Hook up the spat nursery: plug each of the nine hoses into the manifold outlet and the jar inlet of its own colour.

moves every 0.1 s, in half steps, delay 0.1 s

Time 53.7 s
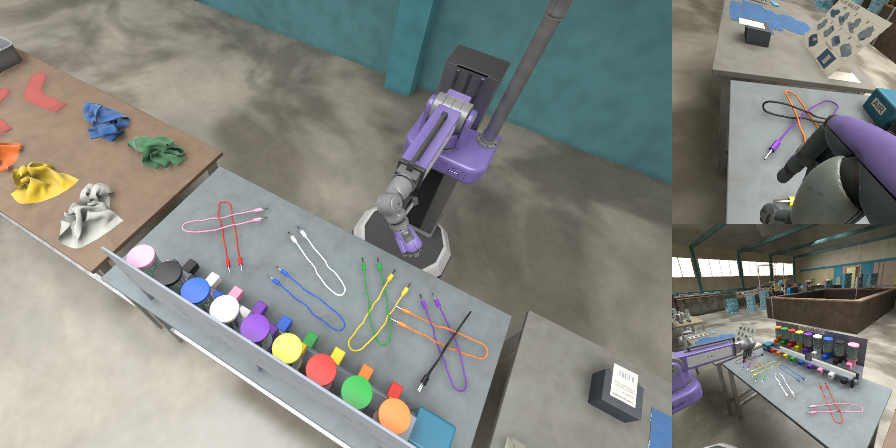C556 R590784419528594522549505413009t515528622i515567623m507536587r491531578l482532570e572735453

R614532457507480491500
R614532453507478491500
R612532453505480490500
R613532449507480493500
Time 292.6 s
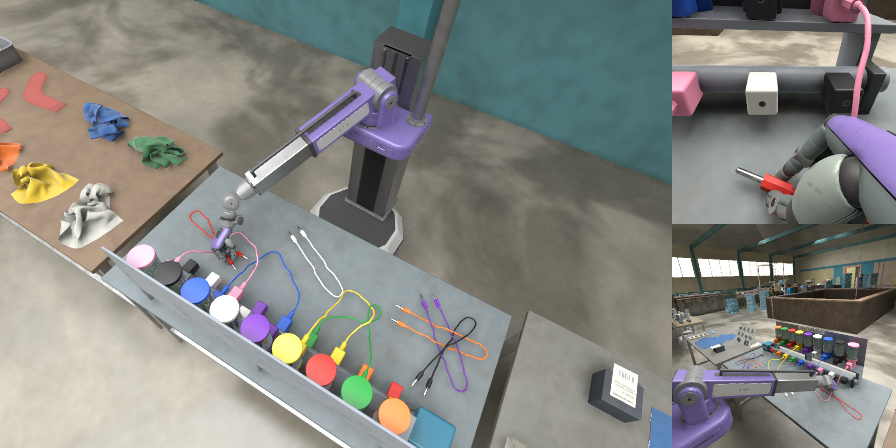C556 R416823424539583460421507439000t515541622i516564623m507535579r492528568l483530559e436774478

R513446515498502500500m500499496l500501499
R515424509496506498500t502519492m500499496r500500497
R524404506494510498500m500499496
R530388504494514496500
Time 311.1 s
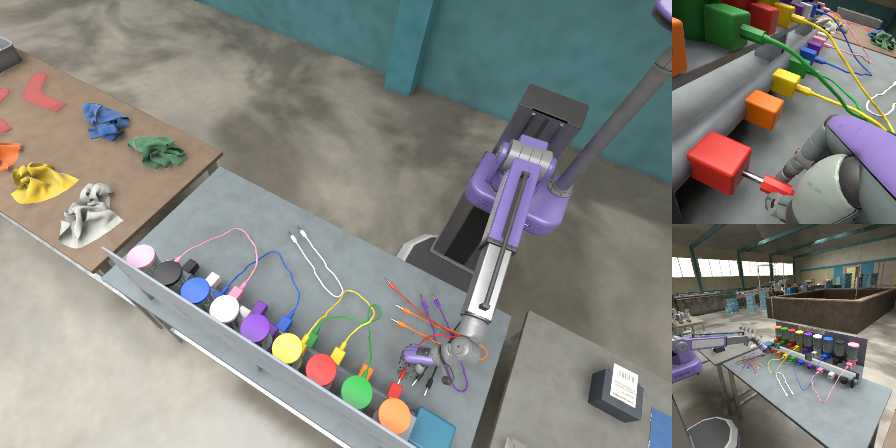C556 R574814319481592465413500549000t515539623i516563622m507533570r492529563l482531556e620763348

hold
R498498500500502500500t502523490i503481495l501500501
R496498496500504500500t502523489
R495496490500508500500i503480494
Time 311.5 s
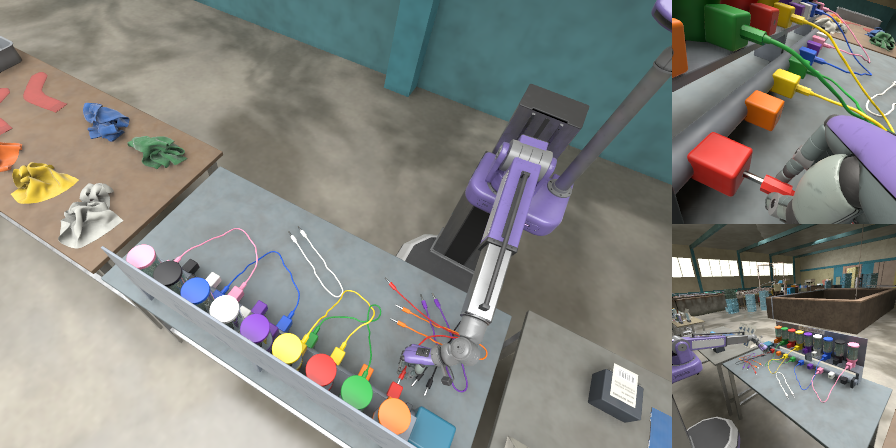C556 R574814319480592466413500550000t515539623i516563622m507533570r492529563l482531556e620763348

R495496488498512500500
R495498486498516500500t505527486i504475492
R495498484500514500500t507529484i505470489
R497498484500512502500t509532482i507465486
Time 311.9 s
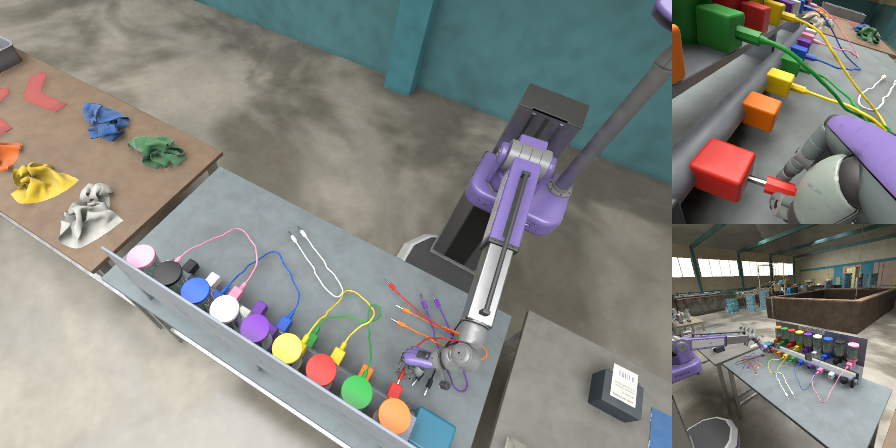C556 R573814317478592467418500557000t511542622i515565623m507533570r492529563l482531556e619763344

R497498484498510502500t511535479i508461483
R497498486498502500500t512538476i509457480
R497498494500494500500t512539474i509456478
R498496502500486500500
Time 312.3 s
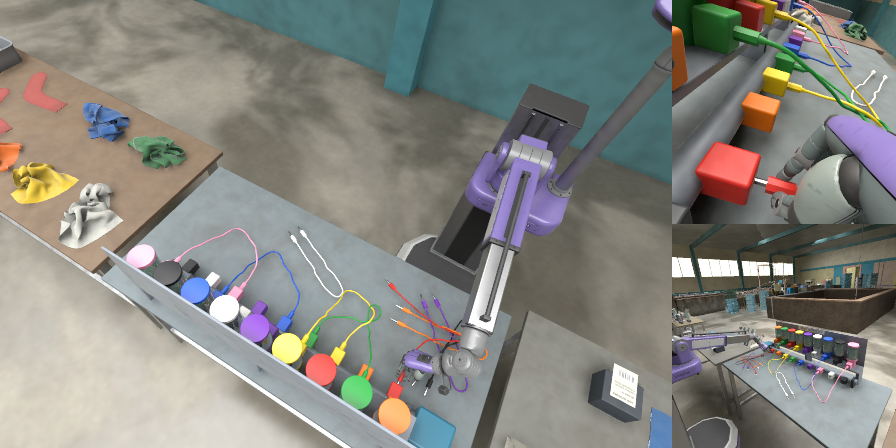C556 R573814316476592469421500561000t511543621i515565623m507533570r492529563l482531556e619763340

R500496506498482500500
R501496506498486500500
hold
hold
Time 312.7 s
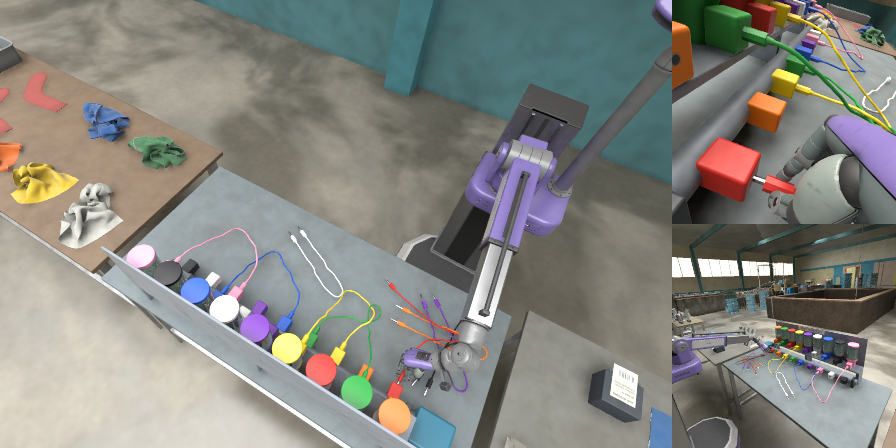C556 R573814317479592466416500554000t513542622i516564623m507533570r492529563l482531556e619763344

R500496502t509538476i508460482r500500499
R500496502498500502500t508531483i506468488l501500500
Rt507523489i504476493
R502498504500498500500t506516493i502484496
R503498510498498500500t506513495i502488497
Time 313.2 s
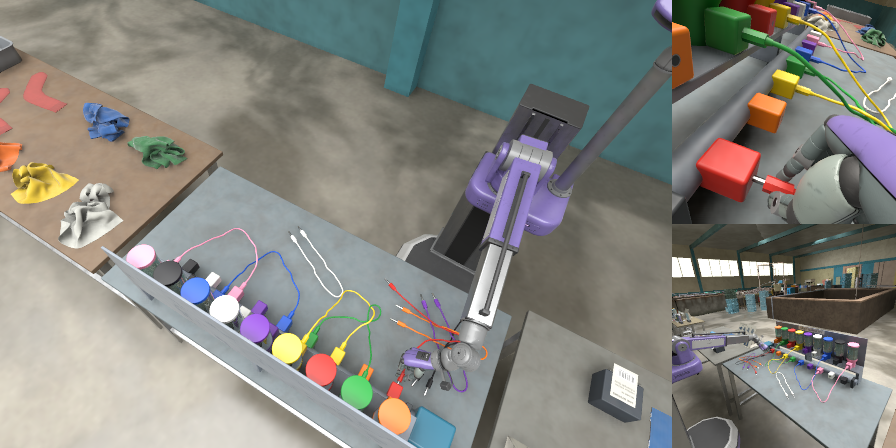C556 R573814317478591466416500554000t514541622i516565623m507533570r492529563l483531556e619763344

R505500516494498503500t505510496i501490498l501500501
R506502525489496507500t503508497i501492499l501500502
R506502529485496509500t500507497i500494499m500500502r500501501l501500503
R506502529483496509500t498506498i500495499m499500504r500501502l501500504
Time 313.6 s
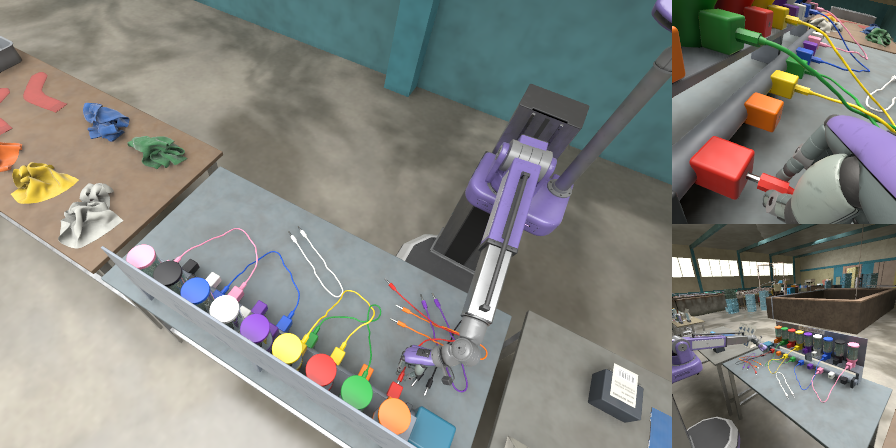C556 R574814319476589461414500551000t518540623i516565623m507533570r492529563l483531556e621764348

R504502524483496509500m499500505r500501503l501500505
R503502516487496507500t497507498i500496500m499501505r499500504l501500505
Rt497507498i500497500m500501505r499500503l500501505
R500500506i500498500m500501505r499500503l500501504
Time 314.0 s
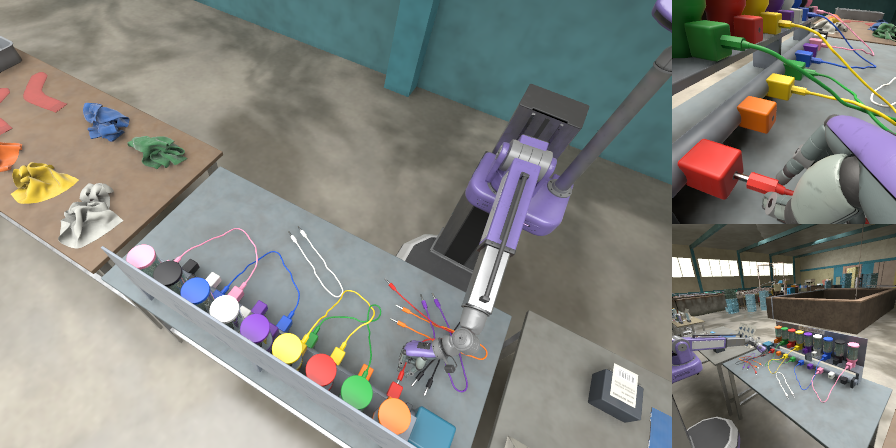C556 R575814322473583452413500549000t517538623i515564622m506533576r492529569l483531561e624767357

Rt497506498l500501504
Rm500501503r500500501
Rm500501503r500500501l501500503
hold
Rt499503499i500499500m500500501l500500501
R500500506498502502500t501500500i500501500m500499499r500500499l500500499
Rt500499500
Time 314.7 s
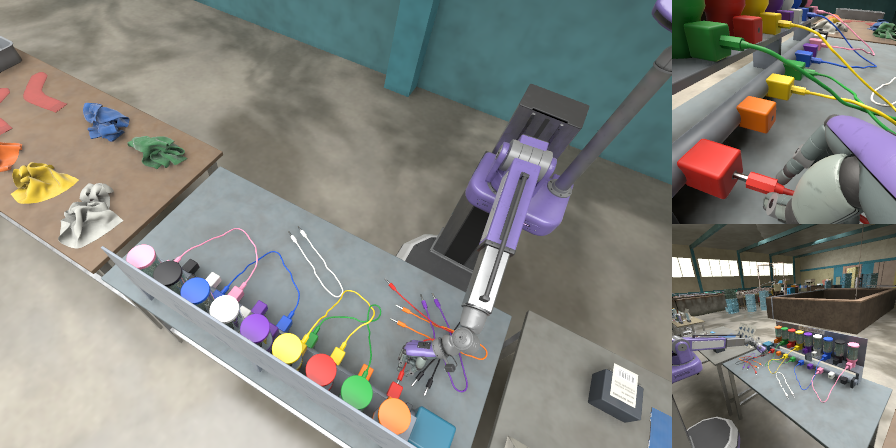C556 R575815322473583451413500549000t516538624i515564622m506535580r491530574l482531566e624768357

R498498504500500500500m500500499
Rt500499499i500502500
R498498502500500500500
R500498502t500497499i500504500
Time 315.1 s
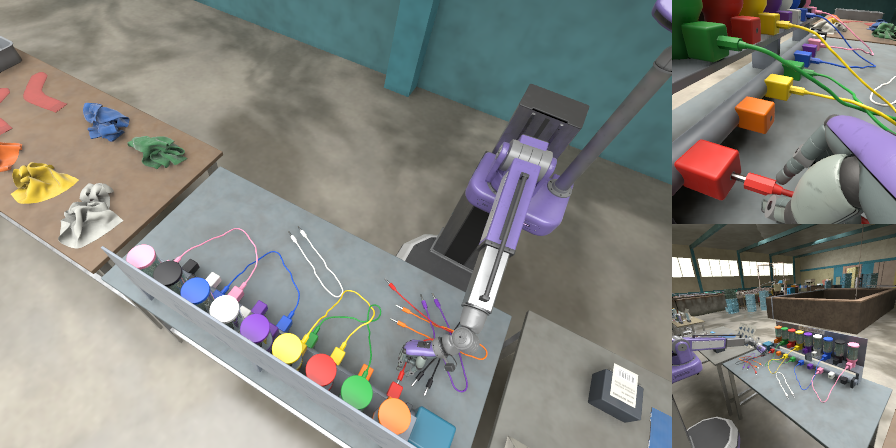C556 R575815322472583451413500549000t517536624i515565623m506534579r492530573l482531564e624768358

R502498504500500500500t500497500i500502500
R501498506502500498500
R501498506t499497500i500499500m500501503r500500502l500501502
R501498506502500498500t499497499i500498500m500501505r500501503l500500504
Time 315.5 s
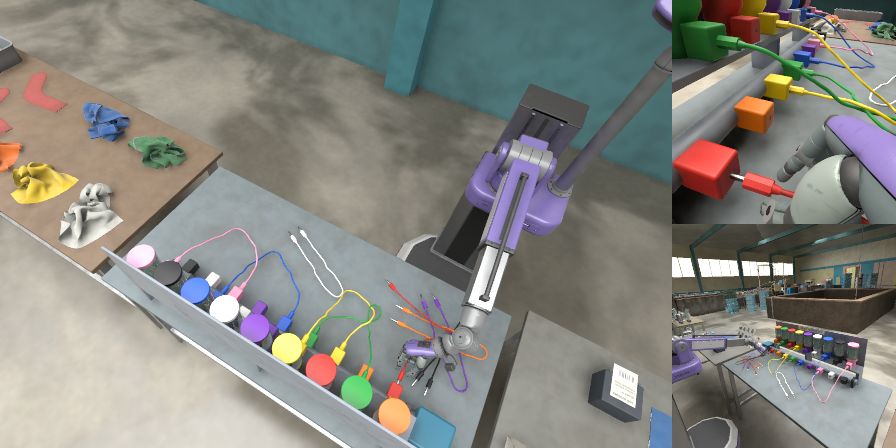C556 R575815323472583452413500549003t517533623i515568623m506534579r492530573l482531564e624768358

R502498504i500497500m500501505r500501503l500500504
Rt499499499m500501504r500501503l500501504
Rm500501503
hold
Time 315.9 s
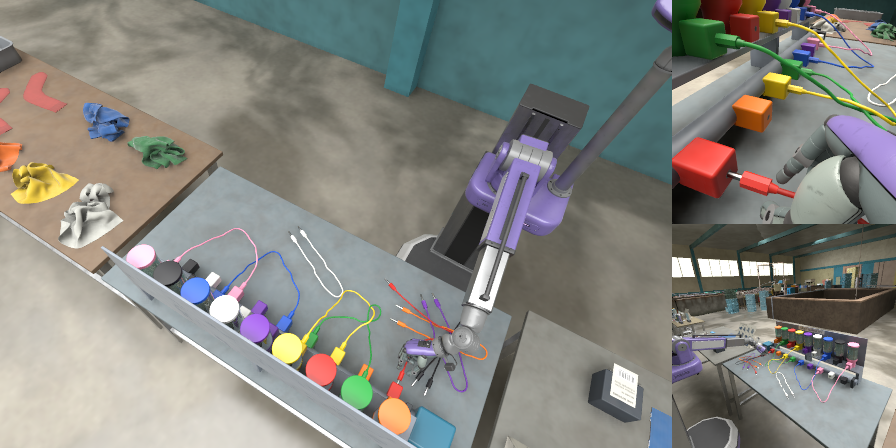C556 R575815323473584452413500549005t516530622i516565623m506536585r492531577l482532569e624767358

Rt499502500i500498500
R500498502498500502500t499505500i500495499l501500501
Ri501495499
Rt500505500
R500498502500500498500t500504500i499502501
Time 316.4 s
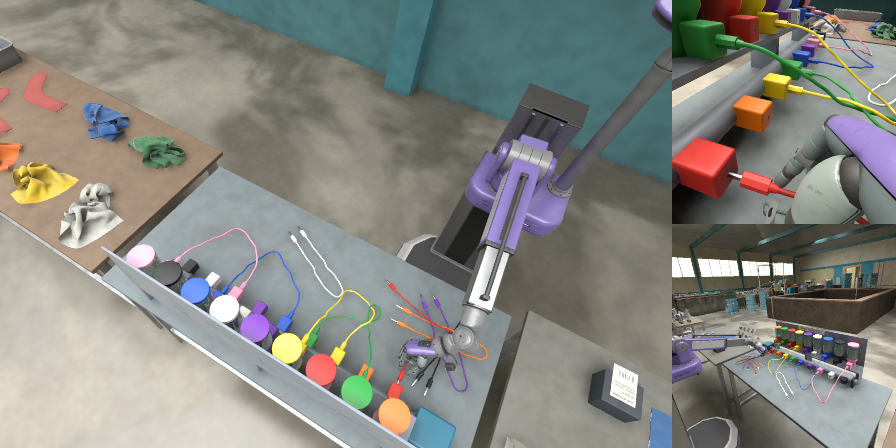C556 R575815323472583452413500549000t515535622i516560622m506536586r492531578l482532570e625768358

Rt500504500i499504501
R500496502500500500500t500504500i499503501
Rt500505500i500498500
R500498502t500505500i501496499
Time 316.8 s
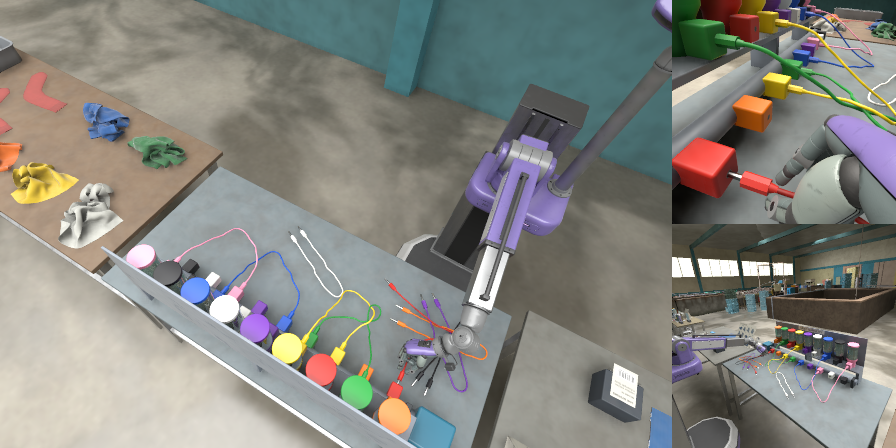C556 R575815323473583452413500549000t515539622i516563622m506536587r492531578l482532570e624767358

Rt500505499i501495499
Rt500505499
Rt500504498i499505501
Rt501509496i499500500m500498497r500499497l501500498
Rt501508497m500498496r500499496l501499496
Rt501510497i501495499m500498496r500499496
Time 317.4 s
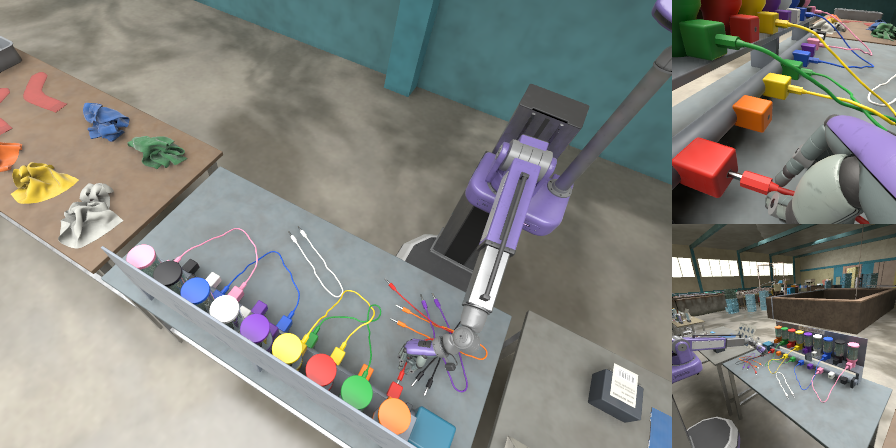C556 R575815323473583452413500549000t516541622i516562622m506537586r492531578l482532570e625767358

Rt500508498i500498500m500498496r500499496l501499496
Ri500498500m500498496r500499496l501500496
Rt500509497i500497499m500498496r500499496
R498498500t501514495i502491498m500498496r500499496l501500497
R496498496t502520492i503485496m500498496r500499496l501500497
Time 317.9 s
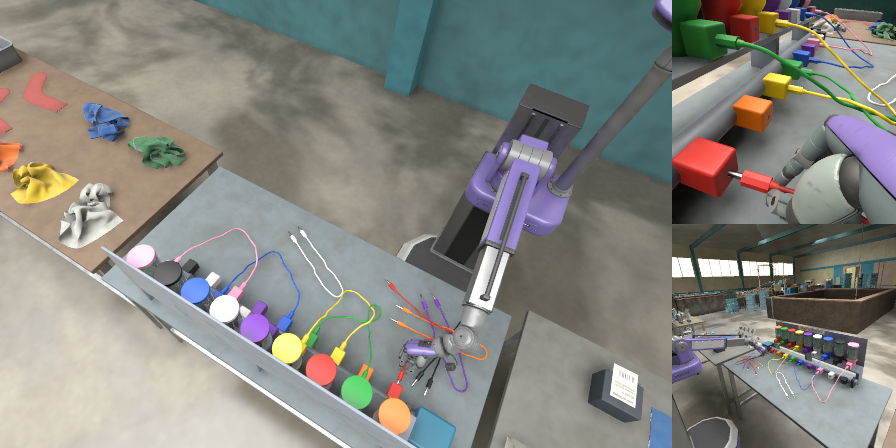C556 R575815323473583452413500549000t516542622i516561622m506536583r492529571l483531563e625767358

R495498492t502523489i503482494m501499496r500499496l501500497
R495498490t503526487i503478492m501499496r500499496l501500497
R497498486t504529484i504475490m501499496r500500496l500500498
R498498482t505532482i505472488m500499496l500500498
